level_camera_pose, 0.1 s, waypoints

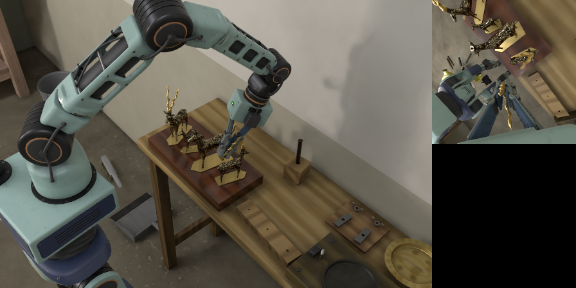R 25 872 897, -39 92 -7, 90 40 16, 8. Base. Camera 1081, 0 69 73, 100 0 0
R506718474461592493590540516008 B500500500

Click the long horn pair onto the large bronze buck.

R492710493464592483583540539000
